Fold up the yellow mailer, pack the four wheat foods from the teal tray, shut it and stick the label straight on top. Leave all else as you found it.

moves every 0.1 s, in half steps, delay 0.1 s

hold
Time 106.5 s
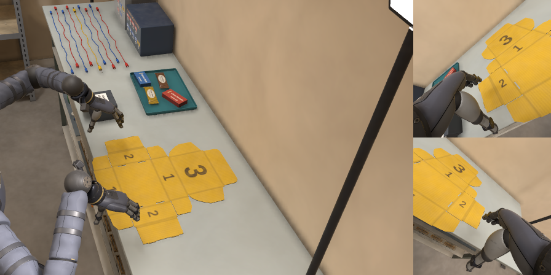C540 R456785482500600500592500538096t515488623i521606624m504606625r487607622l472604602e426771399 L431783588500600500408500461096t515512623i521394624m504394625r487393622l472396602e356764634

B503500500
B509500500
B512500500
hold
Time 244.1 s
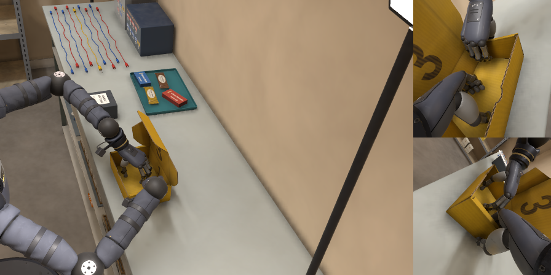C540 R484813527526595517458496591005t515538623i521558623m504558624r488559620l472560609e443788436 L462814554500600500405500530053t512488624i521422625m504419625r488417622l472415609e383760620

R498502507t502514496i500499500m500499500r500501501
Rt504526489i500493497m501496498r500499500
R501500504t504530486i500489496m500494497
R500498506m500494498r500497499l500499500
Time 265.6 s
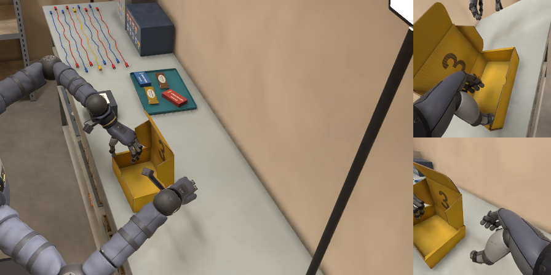C540 R498775499480589542570483569064t515507624i521586625m504586625r488587622l474583611e438769412 L448789561501600500404501527064t515492625i521414626m504413626r488414622l472411609e371745629

R467498428479494483500l499504499 L428468562
R460502416481494485500 L433474571
R456502411484494486500 L442478581
R454502411484492486500l499502499 L450482587t500502500i500498500m500498500r500498500l500498499
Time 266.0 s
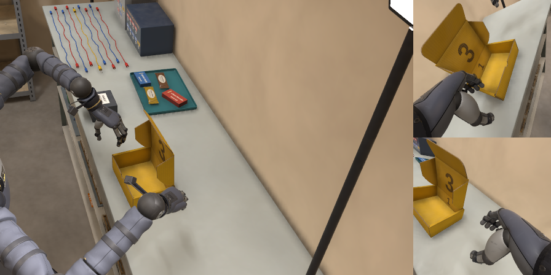C540 R491776482490596527565486574064t515507624i521586625m504586625r488587622l474584611e429765399 L434783576501600500404501526064t515492625i521414626m504413626r488414622l472411609e352745638

R455504413482492486500l499502499 L455486592
R457506413482492486500 L458484593500494500500e411506517
R457504413484494486500l499504499 L460484594500486500500l500501500e416504511
R459504420484494486500 L460484592501482502500e424502505
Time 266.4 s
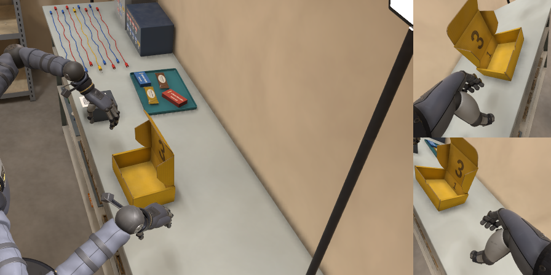C540 R482777462500599514560489579064t515507624i521586625m504586625r488587622l474583611e413757385 L425780596501600500402501522067t515494625i521412626m504412626r487412622l473410608e333747642

R465504435487494489500 L460486592501480502500l500502501
R477504457492496494500 L462484594500480500500
R492500479 L464484593500480500500
R498500494498500501500 L466488585501480502500l500498499
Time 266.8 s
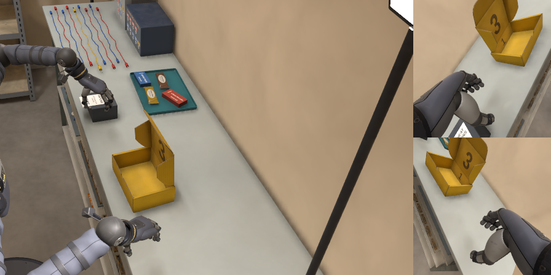C540 R476777452505600508557491582064t515507624i521586625m504586625r488587622l473585610e402751380 L417776616501600500400501507067t515494625i521412626m504412626r487412622l473412609e319749642

L472490568501484502500l500498499
L482492547500490500500
L492496523l500499500
hold
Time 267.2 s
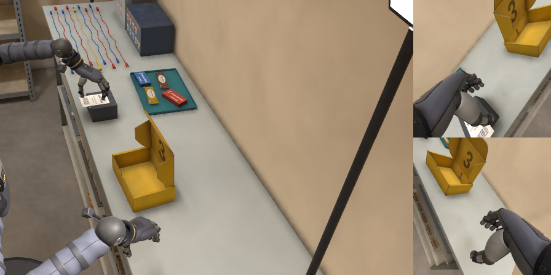C540 R476777452505600507557491582064t515507624i521586625m504586625r488587622l473585610e402751380 L412775626500600499400500499067t515494625i521412626m504412626r487412622l473409608e313750641

hold
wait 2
R498500501
R498498499
R498498499
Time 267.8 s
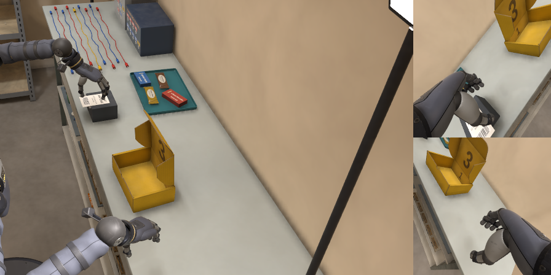C540 R476777452505600507557491582064t515507624i521586625m504586625r488587622l473585610e402751380 L412775626500600500400500499067t515494625i521412626m504412626r487412622l473409609e313750641

hold
hold
hold
B496500494
B488500482
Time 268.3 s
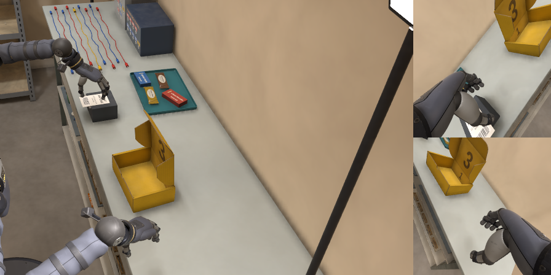C540 R476777452505600507557491582064t515507624i521586625m504586625r488587622l473585610e401751379 L413775626500600500400500499067t515494625i521412626m504412626r487412622l473409609e313750641

R497500497 B477501465
L496496493 B468501451
R492498492 L496494493502500499500 B460502441
R495498495 B455503433
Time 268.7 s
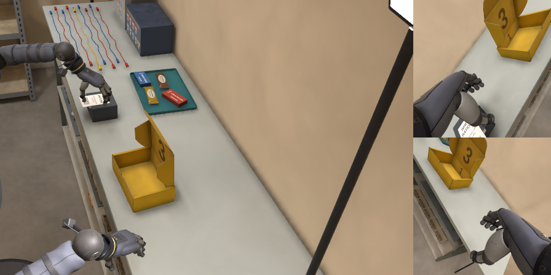C540 R460777433505600507566492575064t515507624i521586625m504586625r488587622l473585610e372751367 L416775613500600500401500510067t515494625i521412626m504412626r487412622l473409609e320750638

L500500500 B452503427
B451503428
B453503432
B457503437
